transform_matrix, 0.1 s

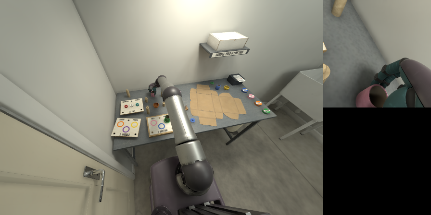R 812 89 45, 0 0 -100, 81 58 0, 34, tips 15 22 124, 24 70 125, 7 71 125, -10 41 62, -21 39 56. Base. Camera 19 141 786, 62 -11 -78, -17 -98 0
matrix: -0.581 0.814 0.001 0.812 0.814 0.581 -0.003 0.089 -0.003 -0.001 -1.000 0.045; gripper: 0.034; thumb: 0.015 0.022 0.124; index: 0.024 0.070 0.125; middle: 0.007 0.071 0.125; ring: -0.010 0.041 0.062; little: -0.021 0.039 0.056
base: 0.000 0.000 0.000

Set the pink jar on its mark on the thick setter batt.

matrix: -0.654 0.756 0.004 0.795 0.756 0.654 -0.004 0.090 -0.006 0.000 -1.000 0.082; gripper: 0.019; thumb: 0.016 0.033 0.122; index: 0.023 0.065 0.124; middle: 0.007 0.065 0.124; ring: -0.010 0.041 0.059; little: -0.021 0.039 0.054
